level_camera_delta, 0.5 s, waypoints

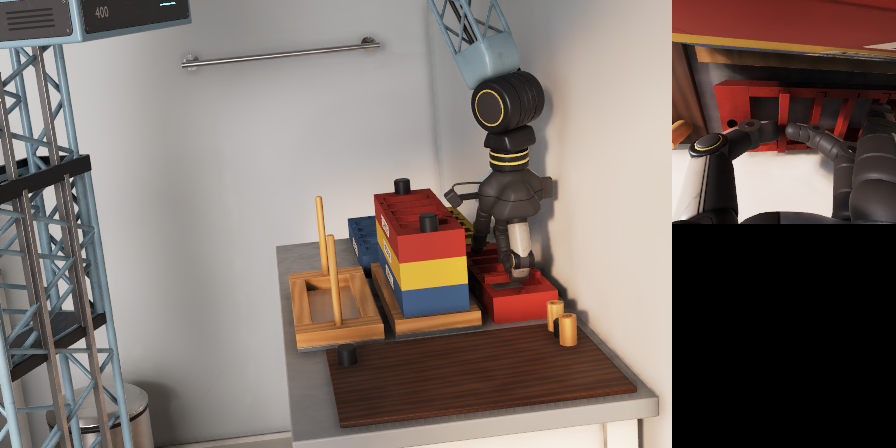R 233 485 1561, -1 99 12, -9 -12 99, 5, tips 0 -16 158, 30 113 167, 0 12 160, -30 114 166. Base. Camera 537, -2 24 97, 100 9 0

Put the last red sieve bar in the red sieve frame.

R499504501494500500495t500502499i500506495m500497499r500505496 B500500500
